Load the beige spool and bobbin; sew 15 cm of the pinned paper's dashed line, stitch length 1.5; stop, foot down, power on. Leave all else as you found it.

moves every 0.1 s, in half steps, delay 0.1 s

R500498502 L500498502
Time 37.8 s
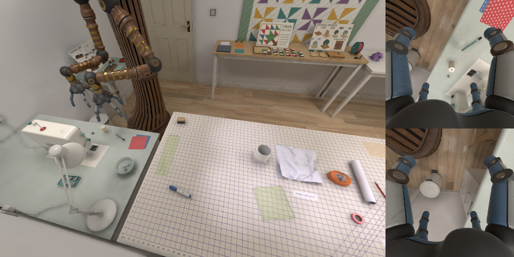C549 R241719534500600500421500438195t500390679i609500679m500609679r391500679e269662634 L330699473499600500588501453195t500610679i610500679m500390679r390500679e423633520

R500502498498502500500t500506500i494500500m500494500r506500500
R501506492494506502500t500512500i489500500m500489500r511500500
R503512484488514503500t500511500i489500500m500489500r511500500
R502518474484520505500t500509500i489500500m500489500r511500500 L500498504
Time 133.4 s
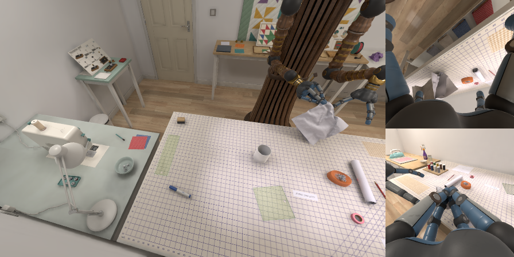C549 R697665445540514409431570480000t500491683i512499684m498508683r486501682e678675611 L756692443477593471597519485195t500637659i638500662m500362662r362500662e778679553

R498448504e500460496 L500450502e500458494
R500456502e500460496 L498456502e500460498
R500472502e498462498 L498470502e500462506
R500488502500500500500
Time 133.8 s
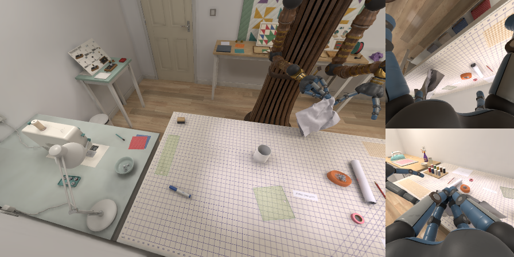C549 R697655445540514409431570480000t500491683i512499684m498508683r486501682e678665611 L756681443477593471597519485195t500637659i638500662m500362662r362500662e778669553

hold
hold
hold
hold
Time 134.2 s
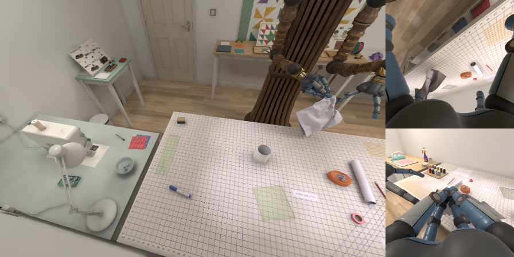C549 R697654445540514409431570481000t500491683i512499684m498508683r486501682e678663611 L756680443477593471597519485195t500637659i638500662m500362662r362500662e778667553

R498498504
hold
hold
hold
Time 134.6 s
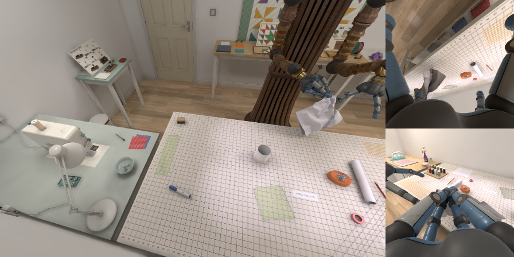C549 R697654445540514409431570480000t500491683i512499684m498508683r486501682e678663611 L756680443477593471597519485195t500637659i638500662m500362662r362500662e778667553

hold
hold
hold
L500498502
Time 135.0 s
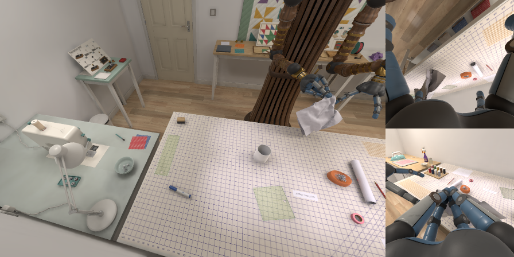C549 R697654445540514409431570480000t500491683i512499684m498508683r486501682e678663611 L756680443477593471597519485195t500637659i638500662m500362662r362500662e778667553

hold
hold
hold
hold
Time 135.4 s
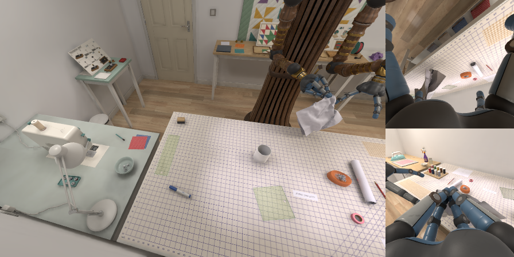C549 R697654445540514409431570480000t500491683i512499684m498508683r486501682e678663611 L756680443477593471597519485195t500637659i638500662m500362662r362500662e778667553

hold
hold
hold
hold
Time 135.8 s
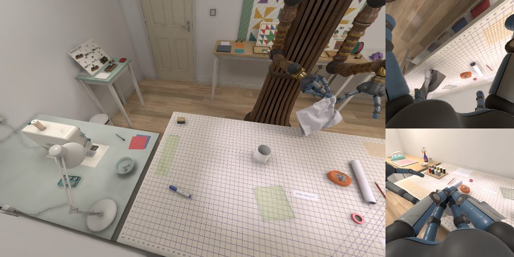C549 R697654445540514409431570480000t500491683i512499684m498508683r486501682e678663611 L756680443477593471597519485195t500637659i638500662m500362662r362500662e778667553

hold
hold
R500494502 L498494502
R500480502e498482498 L498480502e500482500
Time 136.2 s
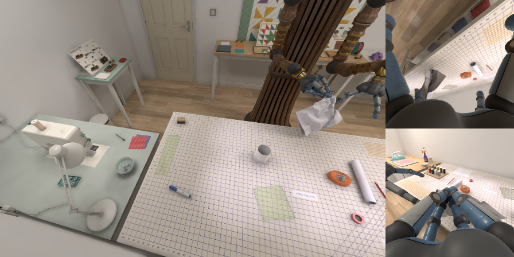C549 R697654445540514409431570480000t500491683i512499684m498508683r486501682e678663611 L756680443477593471597519485195t500637659i638500662m500362662r362500662e778667553

R498464502e498464498 L500464502e500464502
R498456504e500456498 L500454502e500456500
R498458504e500460498 L498458504e500458500
R500464502e500464498 L498464504e500462502
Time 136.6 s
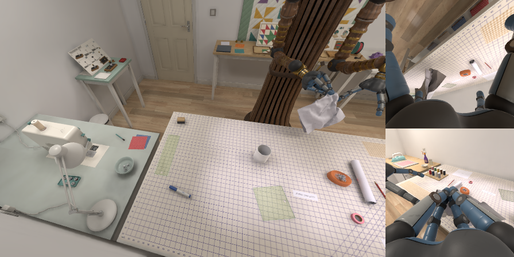C549 R697647445540514409431570480000t500491683i512499684m498508683r486501682e678656611 L756673443477593471597519485195t500637659i638500662m500362662r362500662e778661553

R500480502e500478498 L500480502e500478502
hold
hold
hold
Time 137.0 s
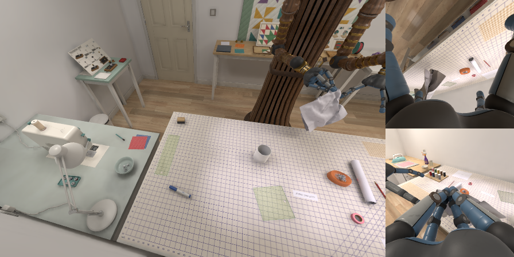C549 R697642445540514409431570481000t500491683i512499684m498508683r486501682e678651611 L756669443477593471597519485195t500637659i638500662m500362662r362500662e778655554

hold
hold
hold
hold
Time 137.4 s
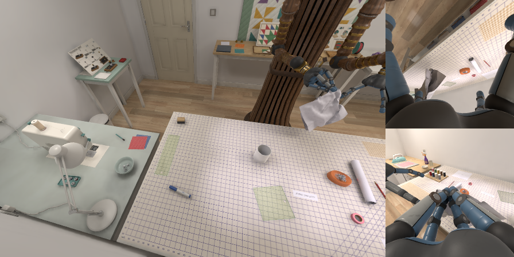C549 R697642445540514409431570480000t500491683i512499684m498508683r486501682e678651611 L756669443477593471597519485195t500637659i638500662m500362662r362500662e778655554

Re490502499
Re482504497
hold
hold
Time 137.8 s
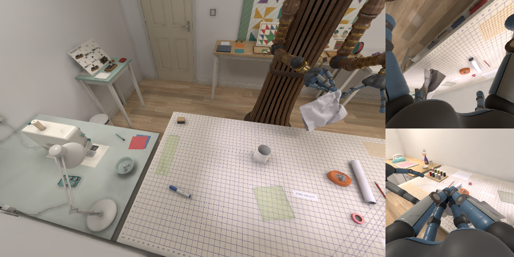C549 R697642445540514409431570480000t500491683i512499684m498508683r486501682e676652611 L756669443477593471597519485195t500637659i638500662m500362662r362500662e778656553

hold
hold
hold
B500497500
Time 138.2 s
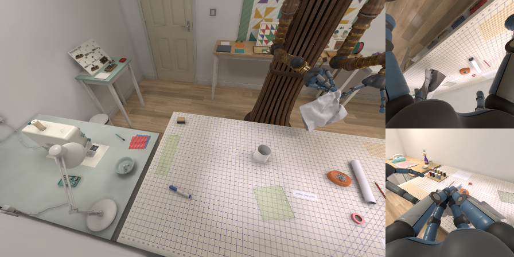C549 R697642445540514409431570480000t500491683i512499684m498508683r486501682e676652611 L756669443477593471597519485195t500637659i638500662m500362662r362500662e778656553

B500491500
B501485500
B501480500
B501476500
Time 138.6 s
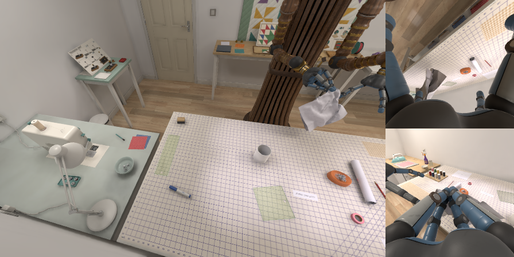C549 R694642446540514409431570481000t500491683i512499684m498508683r486501682e673652612 L754669443477593471597519485195t500637659i638500662m500362662r362500662e775656554

B501471501
B502467501
B502462501
B502458500
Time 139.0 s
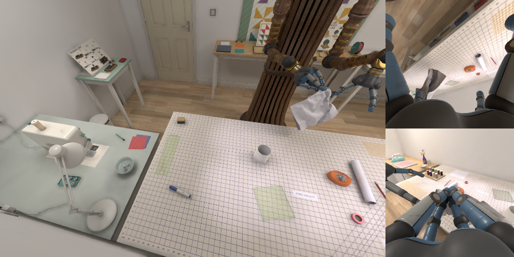C549 R682642448540514409431570480000t500491683i512499684m498508683r486501682e661652614 L741669446477593471597519485195t500637659i638500662m500362662r362500662e763656556

B502454500
B502450501
B503447501
B503444501
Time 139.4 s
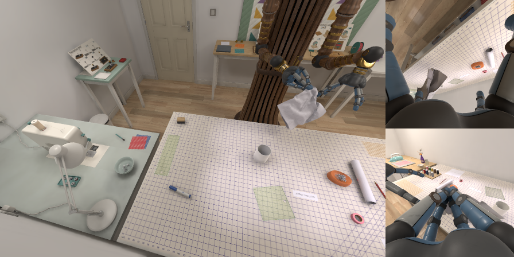C549 R662642451540514409431570480000t500491683i512499684m498508683r486501682e641652618 L722669449477593471597519485195t500637659i638500662m500362662r362500662e743656560

B503441500
B503438501
B503435501
B503433501
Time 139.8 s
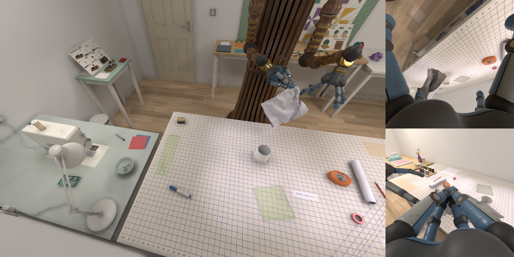C549 R637642456540514410431570480000t500491683i512499684m498508683r486501682e615652622 L697669454477593471597519485195t500637659i638500662m500362662r362500662e718656565

B503432501
B503431501
B503430501
B504430501
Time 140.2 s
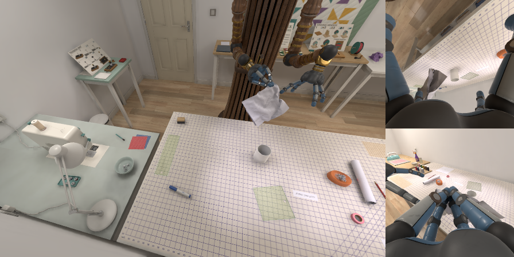C549 R608642461541514410431570480000t500491683i512499684m498508683r486501682e586652628 L668669460478593471597519485195t500637659i638500662m500362662r362500662e689656570

B504429501
B503429500
B503430500
B503431501
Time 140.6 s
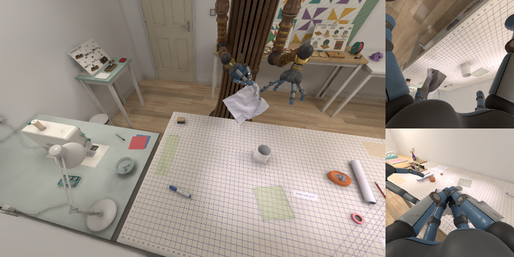C549 R578642467541514410431570480000t500491683i512499684m498508683r486501682e555652633 L637669465478593471597519486195t500637659i638500662m500362662r362500662e658656576

B503432501
B503434501
B504436501
B503438501
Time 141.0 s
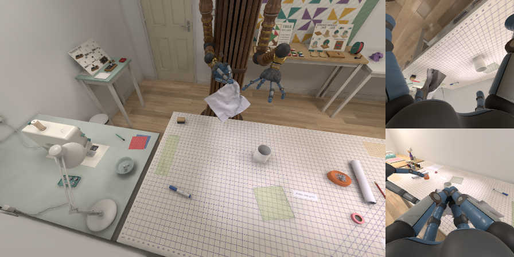C549 R549642472541514410432570480000t500491683i512499684m498508683r486501682e526652638 L608669471478593470597519486195t500637659i638500662m500362662r362500662e629656581

B503441501
B503444501
B503447501
B502450500
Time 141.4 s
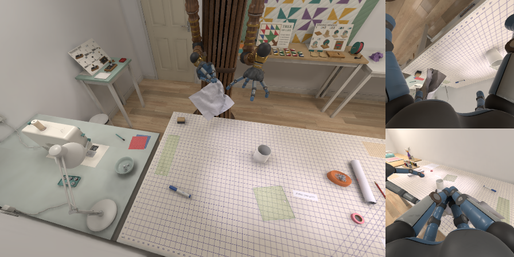C549 R523642476541514410432570479000t500491683i512499684m498508683r486501682e500652642 L582669475478593470597519486195t500637659i638500662m500362662r362500662e603656586

B502454500
B502458501
B502462501
B501466500
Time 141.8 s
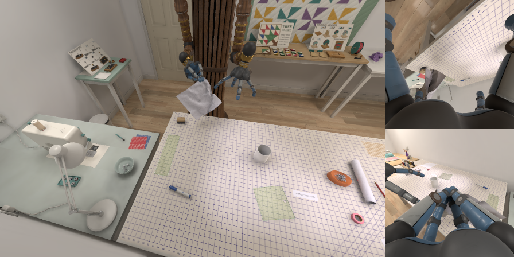C549 R503642480542514410432570479000t500491683i512499684m498508683r486501682e479652645 L562669479478593470597519486195t500637659i638500662m500362662r362500662e583656589

B501471500
B501476500
B501481500
B501486500
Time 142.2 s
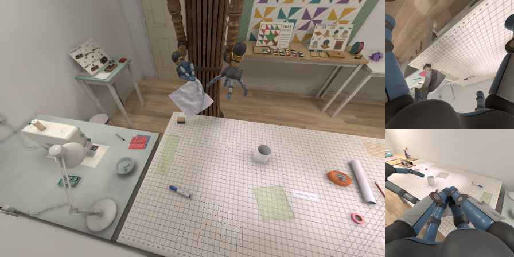C549 R490642482542514410432570479000t500491683i512499684m498508683r486501682e466652648 L549669481478593470597519486195t500637659i638500662m500362662r362500662e570656592

B501491501
hold
hold
B500499499
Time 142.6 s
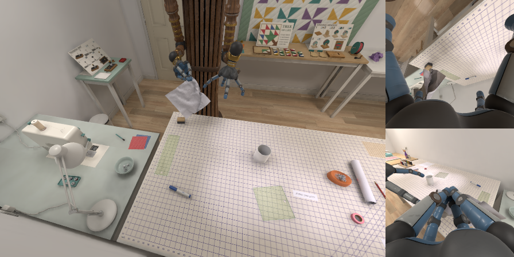C549 R486642482542514410432570479000t500491683i512499684m498508683r486501682e462652648 L545669481478593470597519487195t500637659i638500662m500362662r362500662e566656592

B501497500
B502496500
B502495500
B503493500
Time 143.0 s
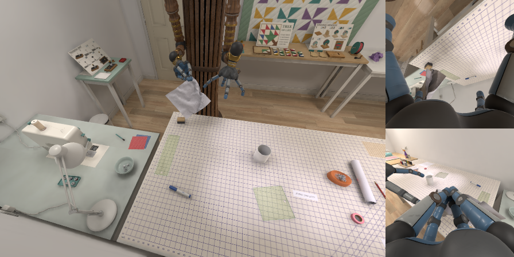C549 R486642482542514410432570479000t500491683i512499684m498508683r486501682e461652648 L545669481478593470597519487195t500637659i638500662m500362662r362500662e565656592

B503492500
B503492500
B504492500
B504492500
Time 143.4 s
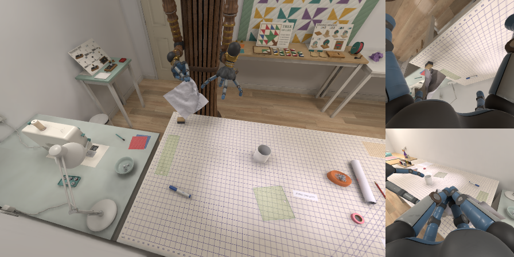C549 R482642482542514410432570479000t500491683i512499684m498508683r486501682e458652648 L541669481478593470597519487195t500637659i638500662m500362662r362500662e561656592

B504491500
B504490500
B504490500
B504491500
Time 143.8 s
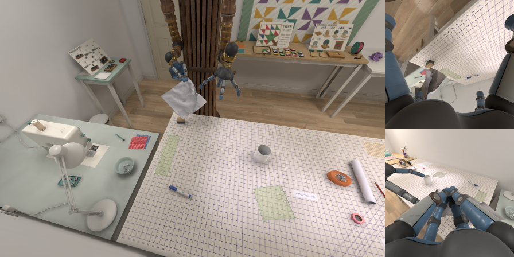C549 R478642481542514410432570479000t500491683i512499684m498508683r486501682e454652647 L537669480478593470597519487195t500637659i638500662m500362662r362500662e557656591

B504491500
B504491500
B503492500
B503493500
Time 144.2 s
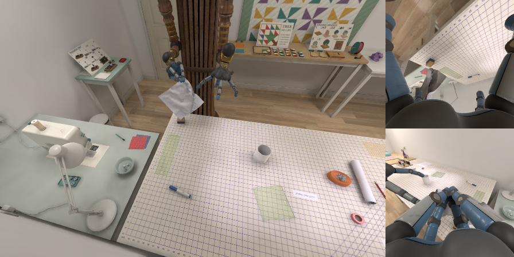C549 R473642480542514410432570479000t500491683i512499684m498508683r486501682e449652646 L533669479478593470597519487195t500637659i638500662m500362662r362500662e553656590

B503494500
B502495500
B502496500
B502497500
